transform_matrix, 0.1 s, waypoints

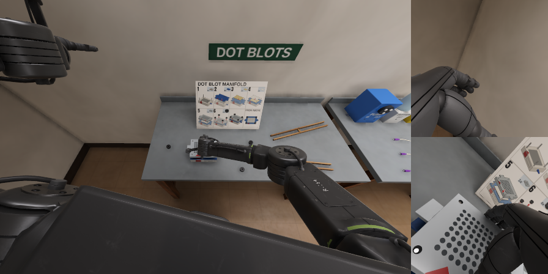R 486 117 72, -1 2 -100, 97 23 -1, 81, tips 14 -22 98, 19 98 99, 4 97 101, -10 97 98, -24 90 85. L 425 432 579, 89 9 -45, 12 -99 4, 81, tips 13 10 103, 18 -89 104, 3 -90 105, -11 -90 102, -24 -88 86. Base. Camera 122 18 749, 54 12 -83, 22 -98 0
right matrix: -0.225 0.974 -0.014 0.486 0.974 0.225 0.024 0.117 0.026 -0.009 -1.000 0.072; gripper: 0.081; thumb: 0.014 -0.022 0.098; index: 0.019 0.098 0.099; middle: 0.004 0.097 0.101; ring: -0.010 0.097 0.098; little: -0.024 0.090 0.085
left matrix: 0.440 0.125 0.889 0.425 0.092 -0.991 0.093 0.432 0.893 0.041 -0.448 0.579; gripper: 0.081; thumb: 0.013 0.010 0.103; index: 0.018 -0.089 0.104; middle: 0.003 -0.090 0.105; ring: -0.011 -0.090 0.102; little: -0.024 -0.088 0.086
base: 0.000 0.000 0.000

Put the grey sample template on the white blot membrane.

right matrix: -0.217 0.976 -0.013 0.486 0.976 0.217 0.018 0.117 0.020 -0.008 -1.000 0.068; thumb: 0.009 -0.012 0.101; index: 0.018 0.086 0.103; middle: 0.005 0.086 0.103; ring: -0.010 0.088 0.101; little: -0.024 0.091 0.083
left matrix: 0.440 0.124 0.890 0.425 0.091 -0.991 0.094 0.432 0.894 0.040 -0.447 0.579
base: -0.001 0.001 0.000
